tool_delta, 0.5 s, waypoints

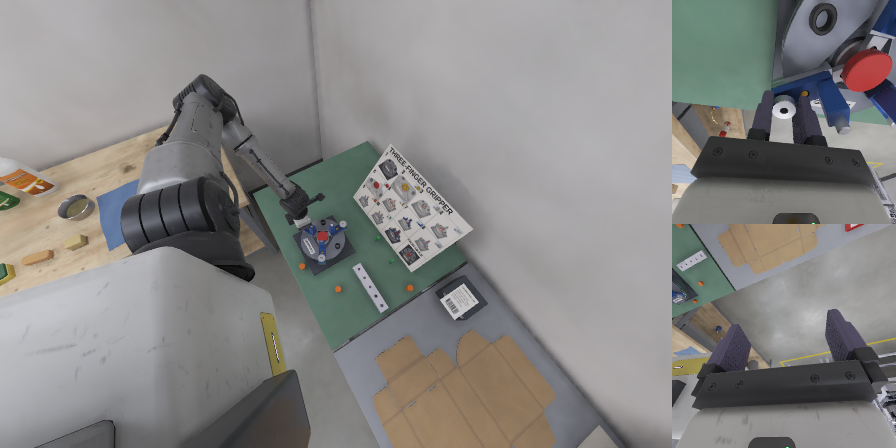R 288 221 -389, 0 100 0, 34 0 -94, 94. L -133 799 359, 0 100 0, 48 0 -88, 26. Base. Head 70 66. Camera 918, 0 91 41, 100 0 0

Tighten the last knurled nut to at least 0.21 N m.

L500501501500500622486 B500500500
